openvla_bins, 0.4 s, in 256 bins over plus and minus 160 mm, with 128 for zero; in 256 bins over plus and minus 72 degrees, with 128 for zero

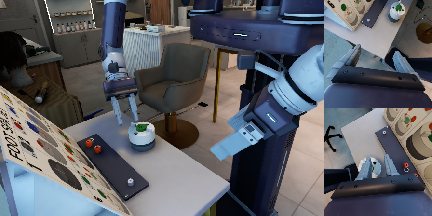R -101 34 638, 27 94 -19, -93 21 -30, 37. L 130 54 419, -50 56 66, 51 -43 74, 94. Base. Camera 1281, -5 -89 -46

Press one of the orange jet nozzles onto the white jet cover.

80 152 128 130 160 145 99 128 128 128 128 128 128 254 128 128 128
